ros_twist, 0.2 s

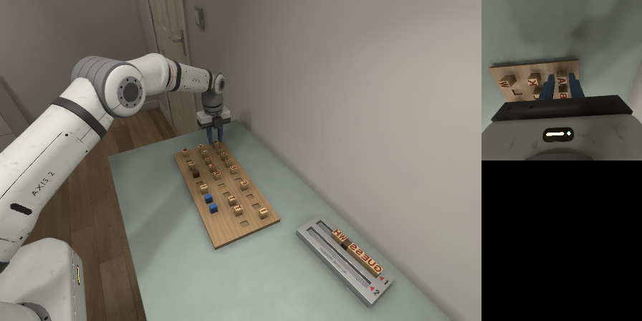R 652 417 887, 0 0 -100, 100 -6 0, 28. Base. Camera 360 -267 1417, 39 65 -65, 87 -50 1

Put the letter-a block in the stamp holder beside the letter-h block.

twist: {linear: {x: 0.000, y: 0.000, z: -0.027}, angular: {x: 0.00, y: 0.00, z: 0.00}}
gripper: {position: 0.028}
cmd_vel: {linear: {x: 0.000, y: 0.000}, angular: {z: 0.00}}
